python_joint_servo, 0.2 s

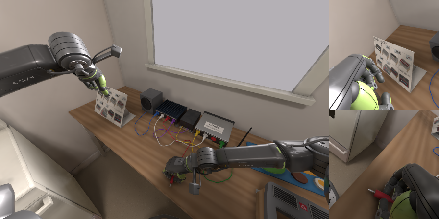R joints 84 30 -114 119 -115 32 -155, 309 21 707, -15 3 -99, 25 97 -1, 0, tips 18 36 105, 19 57 107, 7 44 67, -10 40 60, -21 40 54. L joints 132 65 -105 117 -108 96 -89, 464 340 1036, 18 -4 -98, -72 -68 -10, 10, tips 17 -29 106, 18 -65 108, 6 -43 74, -10 -40 66, -21 -39 60. Torso joints 287. Base. Head 11 38. Camera 106 18 1269, 77 15 -62, 19 -98 0
right.servo_j([1.470, 0.525, -1.990, 2.073, -2.008, 0.562, -2.705])
right.gripper.move(0.000)
right.move_thumb(0.018, 0.036, 0.105)
right.move_index(0.019, 0.057, 0.107)
right.move_middle(0.007, 0.044, 0.067)
right.move_ring(-0.010, 0.040, 0.060)
right.move_little(-0.021, 0.040, 0.054)
left.servo_j([2.308, 1.139, -1.838, 2.042, -1.883, 1.682, -1.560])
left.gripper.move(0.010)
left.move_thumb(0.017, -0.029, 0.106)
left.move_index(0.018, -0.065, 0.108)
left.move_middle(0.006, -0.043, 0.074)
left.move_ring(-0.010, -0.040, 0.066)
left.move_little(-0.021, -0.039, 0.060)
torso.move(0.287)
base.move(0.000, 0.000, 0.000)
head.move(0.196, 0.661)

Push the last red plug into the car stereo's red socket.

right.servo_j([1.498, 0.527, -1.979, 2.089, -1.976, 0.575, -2.707])
right.move_thumb(0.020, 0.055, 0.093)
right.move_index(0.023, 0.038, 0.094)
right.move_middle(0.007, 0.044, 0.065)
right.move_ring(-0.010, 0.041, 0.058)
right.move_little(-0.021, 0.041, 0.053)
left.move_index(0.018, -0.065, 0.107)
left.move_middle(0.006, -0.043, 0.073)
left.move_little(-0.021, -0.039, 0.059)
